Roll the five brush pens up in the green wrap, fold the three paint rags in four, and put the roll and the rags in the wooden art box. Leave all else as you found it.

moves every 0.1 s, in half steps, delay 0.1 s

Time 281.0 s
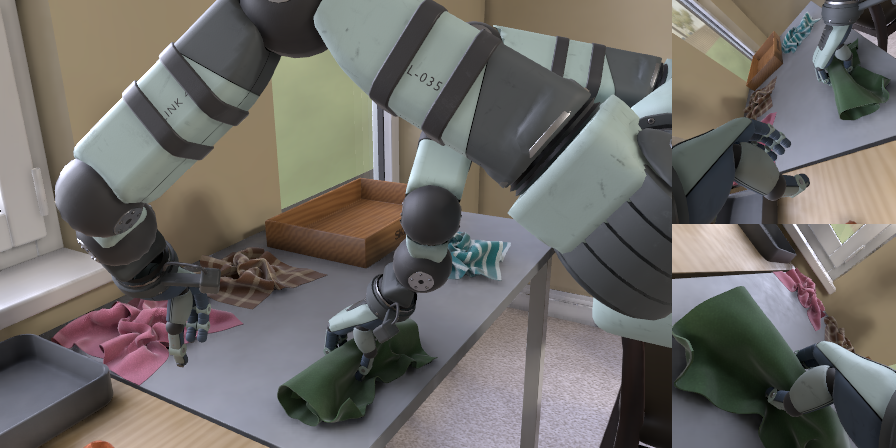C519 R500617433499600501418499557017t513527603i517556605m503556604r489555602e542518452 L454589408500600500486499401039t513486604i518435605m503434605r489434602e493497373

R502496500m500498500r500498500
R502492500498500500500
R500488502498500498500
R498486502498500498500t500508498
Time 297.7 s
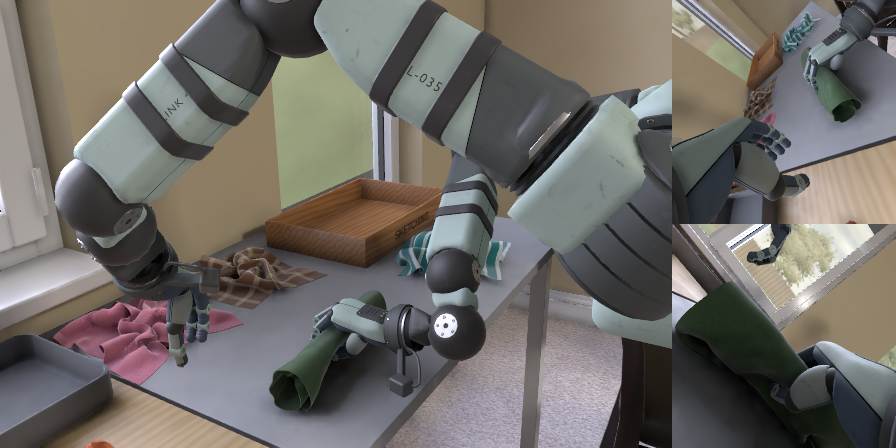C519 R490613441443575533435434538003t513533603i518549605m503549604r489547602e552553476 L454589408500600499486499401039t513486604i518435605m503434605r489434602e493497373

hold
hold
hold
hold
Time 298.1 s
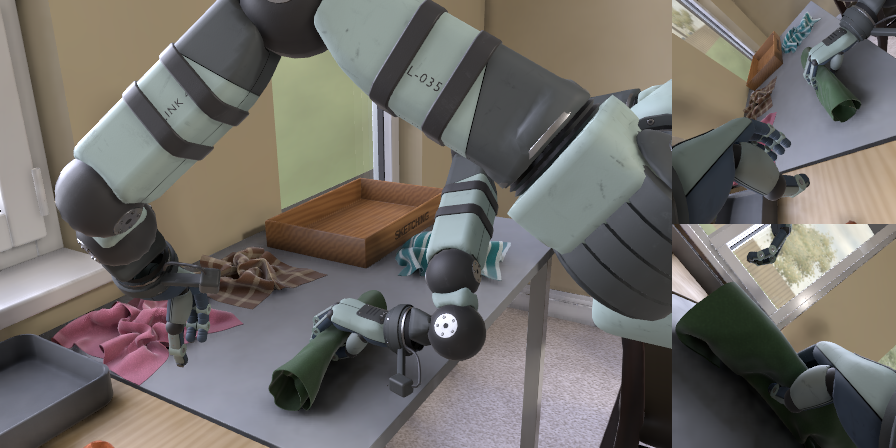C519 R490613440443575533435434538003t513533603i518549605m503549604r489547602e552553476 L454589408500600500486499401039t513486604i518435605m503434605r489434602e493497373

hold
hold
hold
hold
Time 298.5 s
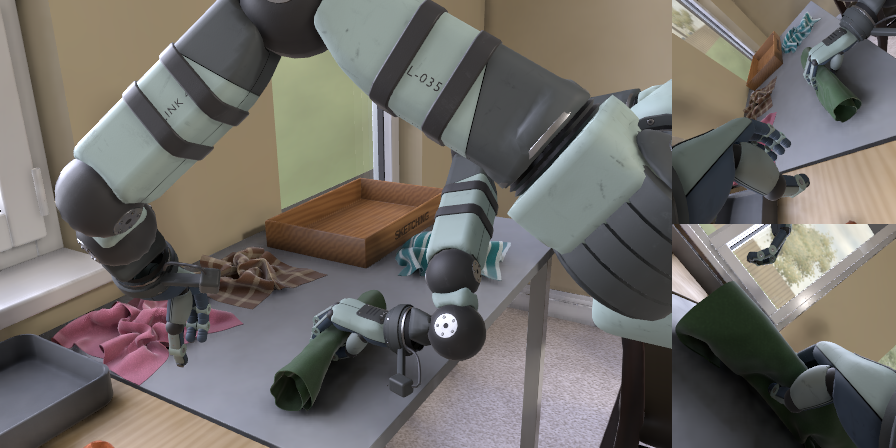C519 R490613440443575533435434538003t513533603i518549605m503549604r489547602e552553476 L454589408500600499486499401039t513486604i518435605m503434605r489434602e493497373

hold
hold
hold
hold
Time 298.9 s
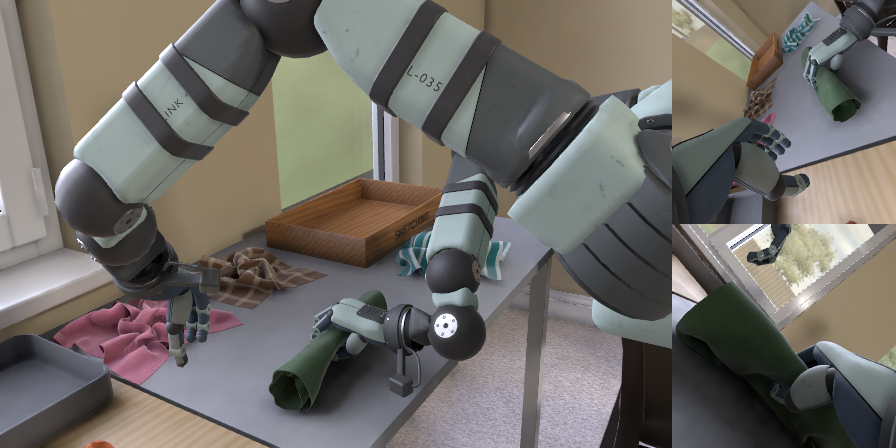C519 R490613440443575533435434538003t513533603i518549605m503549604r489547602e552553476 L454589408500600499486499401039t513486604i518435605m503434605r489434602e493497373

R502500500500502500500
R504502498500504500500
R504504498500504500500
R504506498498506498500
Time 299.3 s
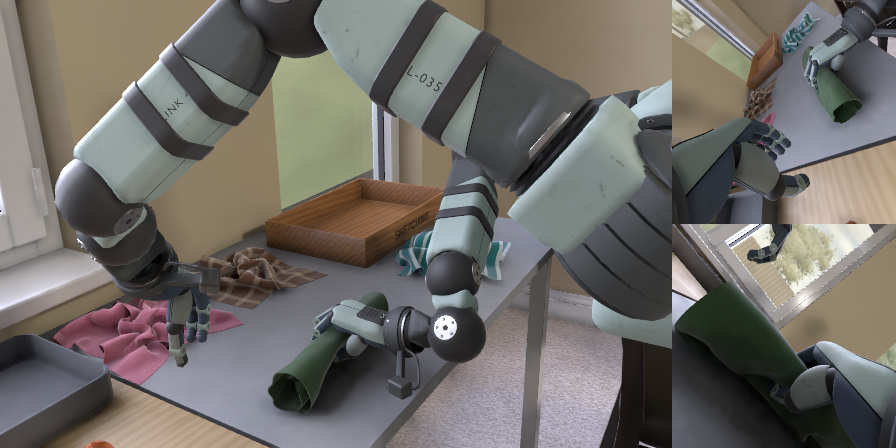C519 R490613440444576534435434539003t513533603i518549605m503549604r489547602e552554475 L454589408500600499486499401039t513486604i518435605m503434605r489434602e493497373

R504506498498508498500
R504506500500506500500
R504504498500504500500
R504502498500504500500
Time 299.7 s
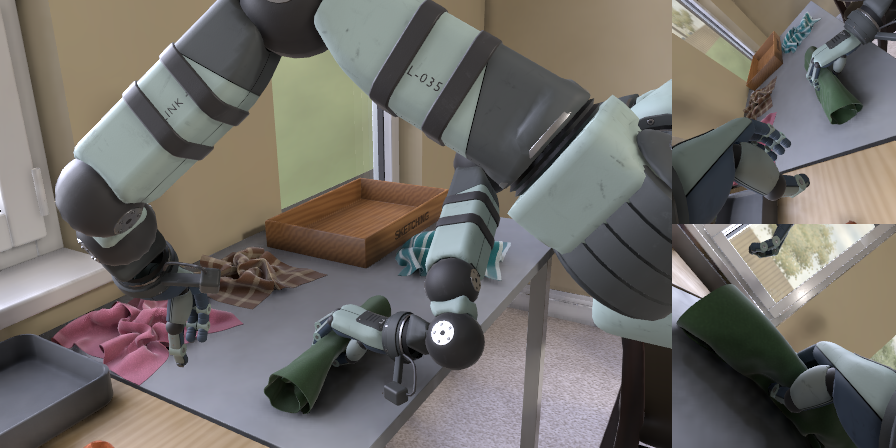C519 R491615440446576536437435542003t513533603i518549605m503549604r489547602e553557475 L454589408500600500486499401039t513486604i518435605m503434605r489434602e493497373

hold
hold
hold
hold
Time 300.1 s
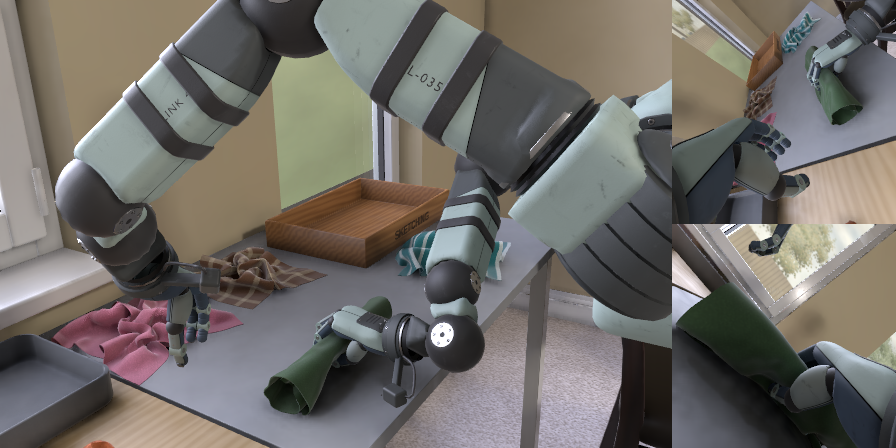C519 R491615440447576537437435543003t513533603i518549605m503549604r489547602e553559474 L454589408500600500486499401039t513486604i518435605m503434605r489434602e493497373

hold
Rt500502499i500498499m500501500r500500499
R502500502498500498500t500495501i500503500m500504501r500505500
R502498500t500493502i500504501m500503501r500506500
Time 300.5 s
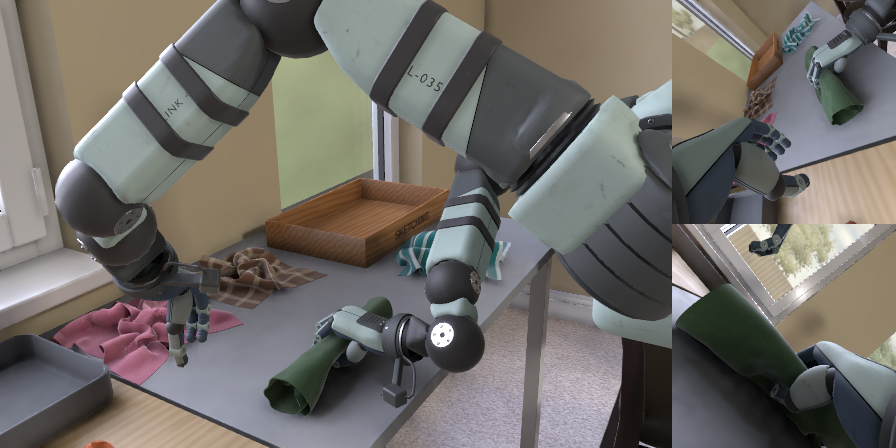C519 R491615440447576537437436543004t513533603i518549604m503550604r489547602e553559474 L454589408500600500486499401039t513486604i518435605m503434605r489434602e493497373

R504496500t500489502i500507501m500506501r500509500
Rt500492501i500504500m500502500r500504500
R504494500500500498500t500491500i500505500m500504500r500505500
R504494498t499494500i500501500m500501500r500501500
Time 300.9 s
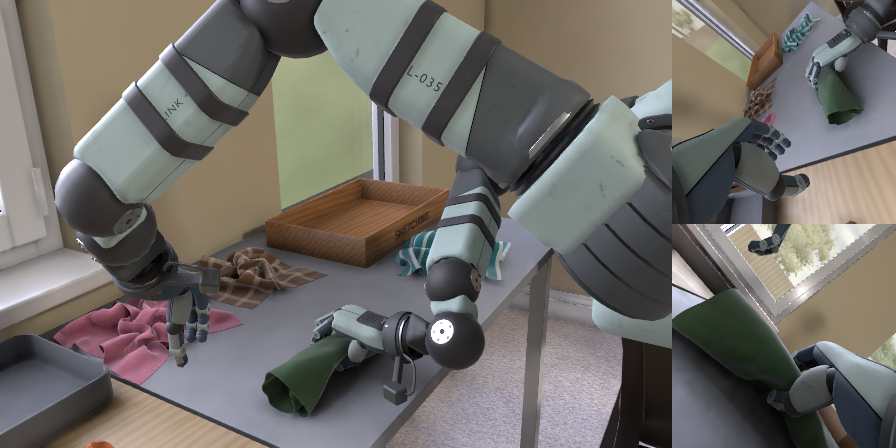C519 R491614440448577536436436544019t513524604i518555605m503555605r489555602e554559475 L454589408500600500486499401039t513486604i518435605m503434605r489434602e493497373

R504494498t499492500i500503500m500504500r500504500
R504494498498500500500t499494500m500502500r500502500
R504496500498500498500t500492500i500505500m500505500r500505500
R504496500498500498500t500495500i500502500m500503500r500503500
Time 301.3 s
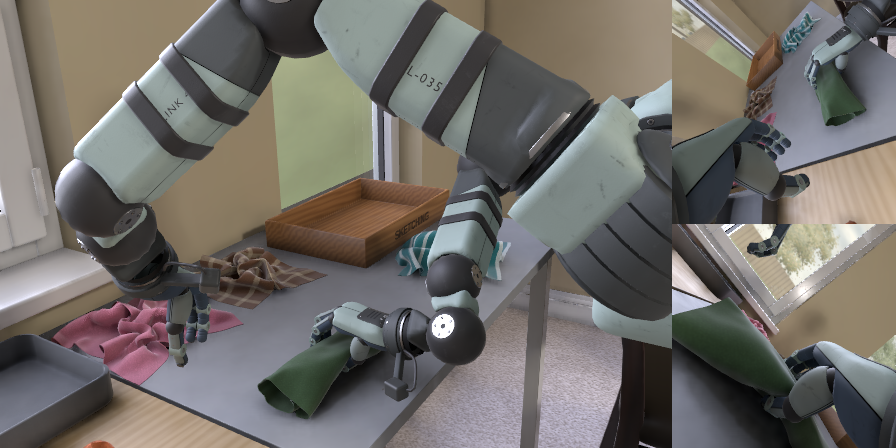C519 R491613439449578535436438544029t512517604i518559605m503558605r489559602e554559476 L454589408500600500486499401039t513486604i518435605m503434605r489434602e493497373

R504496498t500492500i500505500m500505500r500505500
R504494498498500498500t500495500i500502500m500503500r500503500
R506494498t500492500i500505500m500505500r500505500
R508496498t501495500i500502500m500503500r500503500
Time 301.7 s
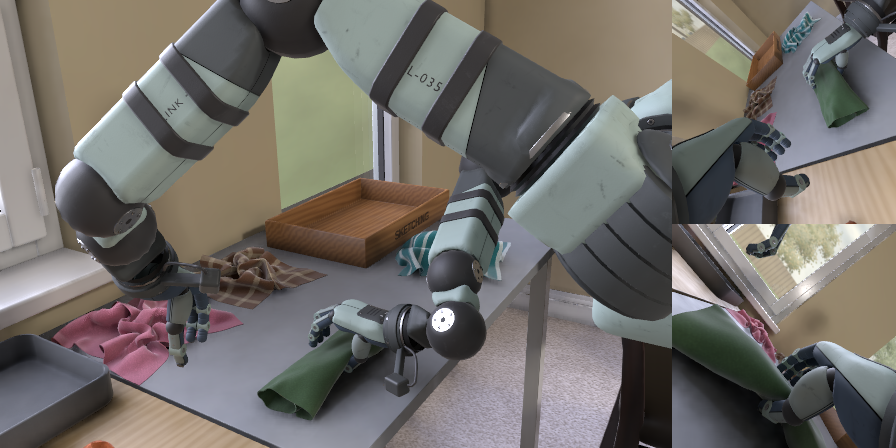C519 R492612439450579535435439545040t512511604i518563605m503563605r489564602e555560477 L454589408500600500486499401039t513486604i518435605m503434605r489434602e493497373

R508496496500500498500t500496500i500505500m500505500r500505500
R510496494498500498500t500498500i500503500m500502500r500502500
R510494494498500498500t500495500i500506500m500505500r500505500
R510494496498500498500t500499500i500502500m500502500r500502500
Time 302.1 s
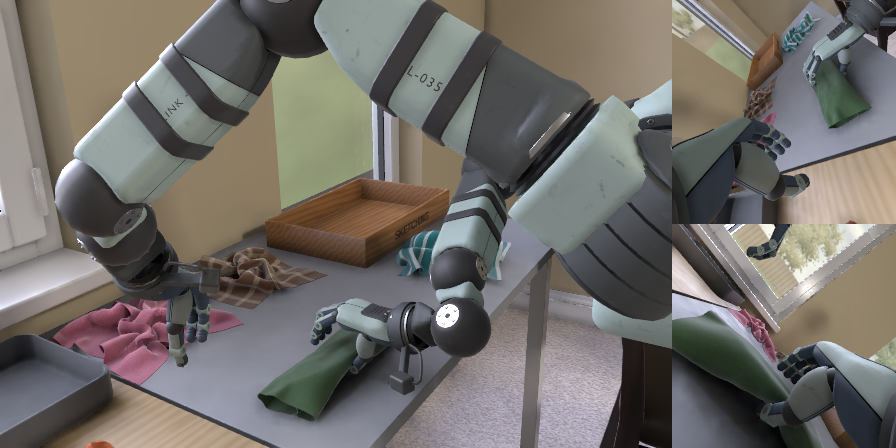C519 R493612438451580534434441546048t512507604i518568605m503568605r489568602e556561477 L454589408500600500486499401039t513486604i518435605m503434605r489434602e493497373

R510494496498500498500t500498500i500505500m500505500r500505500
R510492496498500498500t500501500i500502500m500502500r500502500
R508492496498500496500t500498500i500505500m500505500r500505500
R506490496498500496500t500494500i500507500m500507500r500507500
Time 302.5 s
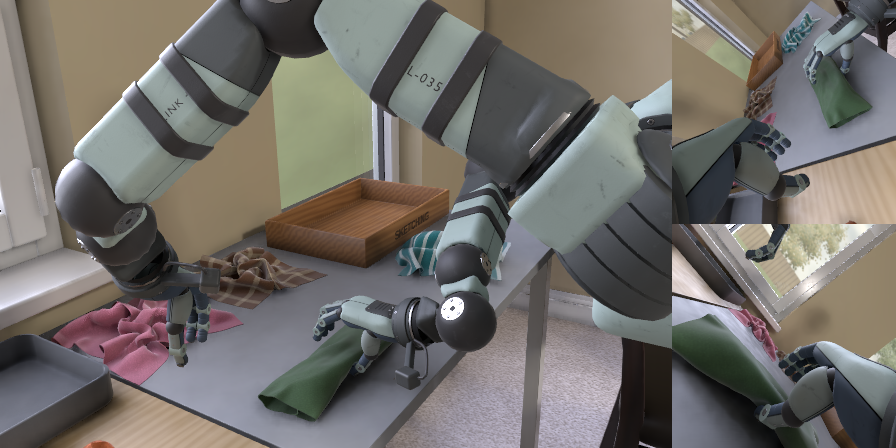C519 R495611437453582533433443546054t512505604i518572605m503572605r489572602e558563478 L454589408500600500486499401039t513486604i518435605m503434605r489434602e493497373

R506484496496500494500t500493500i500508500m500508500r500508500
R506476500494500492500
R506464502492500490500
R506456502490500486500
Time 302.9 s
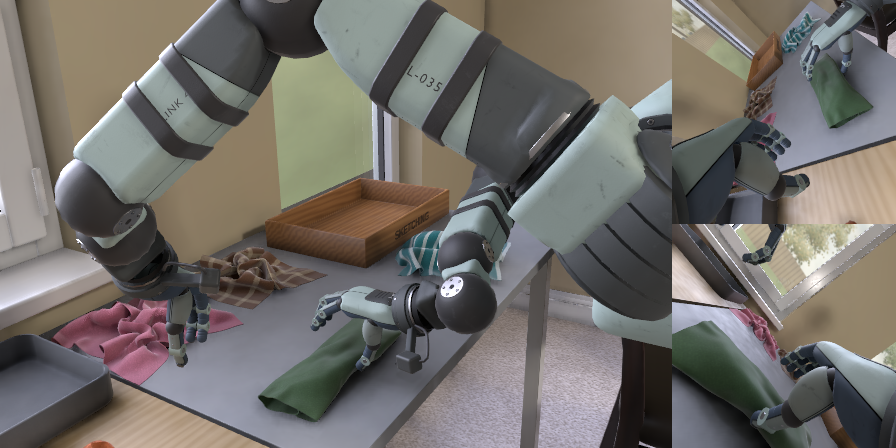C519 R496606437457585530430448548068t512499604i518580605m503580605r489580602e561566480 L454589408500600500486499401039t513486604i518435605m503434605r489434602e493497373

R504454502490500486500
R504456504492500488500
R504462504494500490500
R504474504496500492500
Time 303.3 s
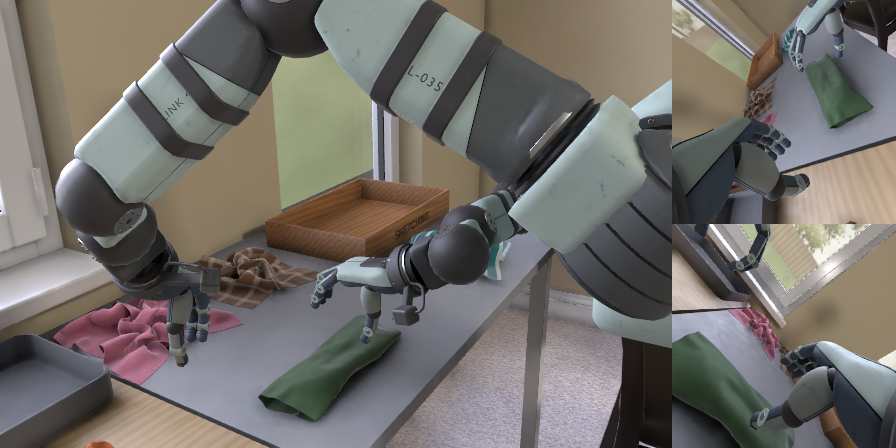C519 R497597437466591523425459552069t512498604i518580605m503580605r489580602e568575480 L454589408500600500486499401039t513486604i518435605m503434605r489434602e493497373

R504486502
R502494500
hold
hold
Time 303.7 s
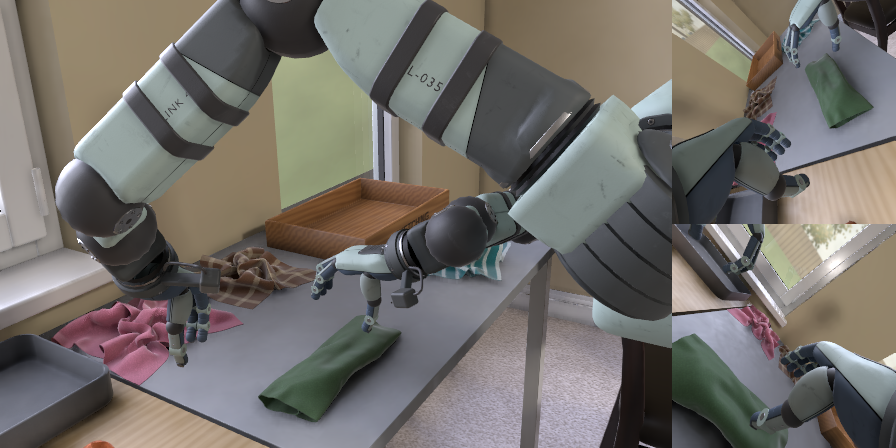C519 R497594438468592522424461552069t512498604i518580605m503580605r489580602e570579479 L454589408500600499486499401039t513486604i518435605m503434605r489434602e493497373

B501500500
B507498500
B519495500
R500502504498500500500 B531492500
B539490500
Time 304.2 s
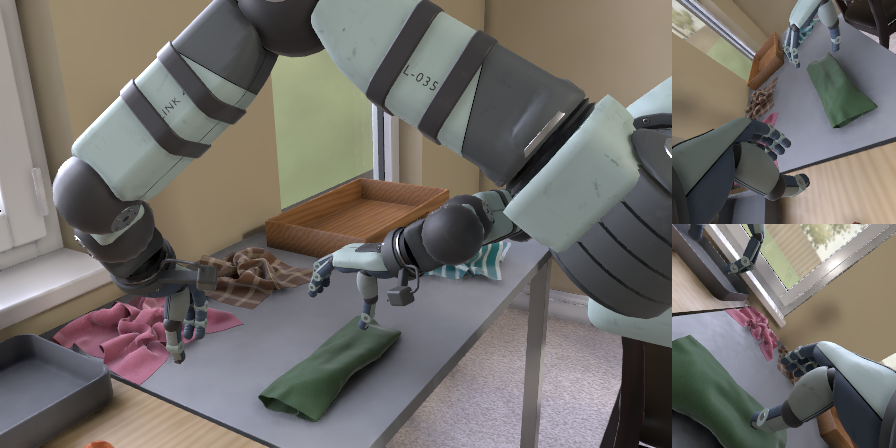C519 R495594440468592523424461552069t512498604i518580605m503580605r489580602e567579481 L452589410499600500486500401039t513486604i518435605m503434605r489434602e491498376

B540489501
B535491501
B525494500
B512497500
